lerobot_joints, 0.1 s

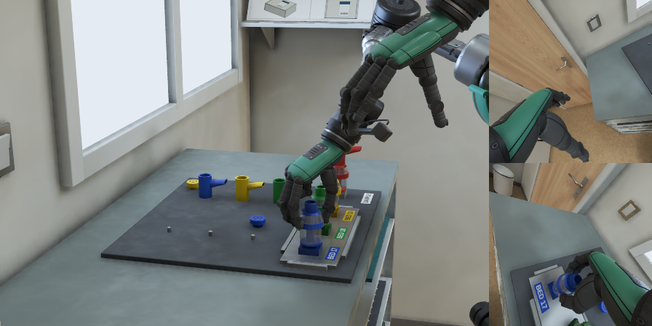R joints 128 44 -125 124 -115 51 -108, 469 -81 81, 1 0 -100, 95 31 1, 39, tips 15 19 124, 24 73 125, 6 73 125, -10 40 59, -21 41 54. L joints 111 69 -60 116 87 -103 46, 421 265 336, -1 0 -100, -100 -3 1, 96, tips 15 12 123, 21 -106 124, 4 -106 125, -13 -107 122, -28 -104 102. Torso joints 263. Base. Camera 678 1174 553, -7 -96 -28, -100 8 -2
{"right_j1.pos": 128.0, "right_j2.pos": 44.1, "right_j3.pos": -124.8, "right_j4.pos": 123.8, "right_j5.pos": -115.1, "right_j6.pos": 50.9, "right_j7.pos": -107.6, "right_grip.pos": 41, "right_thumb_x.pos": 14.7, "right_thumb_y.pos": 18.7, "right_thumb_z.pos": 124.2, "right_index_x.pos": 23.9, "right_index_y.pos": 72.8, "right_index_z.pos": 125.2, "right_middle_x.pos": 6.5, "right_middle_y.pos": 72.8, "right_middle_z.pos": 124.8, "right_ring_x.pos": -9.9, "right_ring_y.pos": 40.3, "right_ring_z.pos": 59.5, "right_little_x.pos": -21.3, "right_little_y.pos": 40.6, "right_little_z.pos": 54.3, "left_j1.pos": 110.9, "left_j2.pos": 68.8, "left_j3.pos": -59.6, "left_j4.pos": 116.4, "left_j5.pos": 86.8, "left_j6.pos": -103.2, "left_j7.pos": 46.5, "left_grip.pos": 100, "left_thumb_x.pos": 15.1, "left_thumb_y.pos": 12.0, "left_thumb_z.pos": 123.1, "left_index_x.pos": 21.1, "left_index_y.pos": -105.7, "left_index_z.pos": 124.2, "left_middle_x.pos": 4.0, "left_middle_y.pos": -106.2, "left_middle_z.pos": 125.3, "left_ring_x.pos": -12.5, "left_ring_y.pos": -106.9, "left_ring_z.pos": 121.6, "left_little_x.pos": -28.1, "left_little_y.pos": -104.4, "left_little_z.pos": 102.2, "t1.pos": 262.7, "forward.pos": 0.0, "left.pos": 0.0, "turn_left.pos": 0.0}

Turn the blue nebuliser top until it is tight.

{"right_j1.pos": 127.3, "right_j2.pos": 33.7, "right_j3.pos": -122.3, "right_j4.pos": 121.5, "right_j5.pos": -113.9, "right_j6.pos": 70.0, "right_j7.pos": -76.7, "right_grip.pos": 25, "right_thumb_x.pos": 16.3, "right_thumb_y.pos": 33.3, "right_thumb_z.pos": 121.4, "right_index_x.pos": 22.8, "right_index_y.pos": 64.4, "right_index_z.pos": 123.3, "right_middle_x.pos": 6.3, "right_middle_y.pos": 66.2, "right_middle_z.pos": 123.0, "right_ring_x.pos": -9.9, "right_ring_y.pos": 40.9, "right_ring_z.pos": 57.7, "right_little_x.pos": -21.1, "right_little_y.pos": 40.7, "right_little_z.pos": 52.6, "left_j1.pos": 111.0, "left_j2.pos": 68.7, "left_j3.pos": -59.5, "left_j4.pos": 116.1, "left_j5.pos": 86.8, "left_j6.pos": -103.3, "left_j7.pos": 46.3, "left_grip.pos": 100, "left_thumb_x.pos": 15.1, "left_thumb_y.pos": 12.0, "left_thumb_z.pos": 123.1, "left_index_x.pos": 21.1, "left_index_y.pos": -105.7, "left_index_z.pos": 124.2, "left_middle_x.pos": 4.0, "left_middle_y.pos": -106.2, "left_middle_z.pos": 125.3, "left_ring_x.pos": -12.5, "left_ring_y.pos": -106.9, "left_ring_z.pos": 121.6, "left_little_x.pos": -28.1, "left_little_y.pos": -104.4, "left_little_z.pos": 102.2, "t1.pos": 261.3, "forward.pos": 0.0, "left.pos": 0.0, "turn_left.pos": 0.0}
